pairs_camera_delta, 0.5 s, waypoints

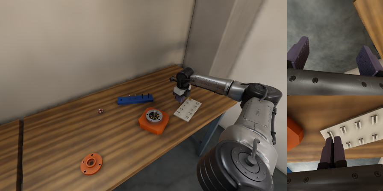R 223 25 838, 0 76 65, 78 -41 47, 3. L -366 320 177, 0 76 65, 26 -62 74, 94. Base. Head -75 40. Camera 1518, 0 -76 -65

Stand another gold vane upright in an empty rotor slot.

R: position x=-162 y=+23 z=-67 rotation rx=-0.1 ry=+9.7 rz=+8.0 grip=-3 | L: position x=+0 y=+0 z=+0
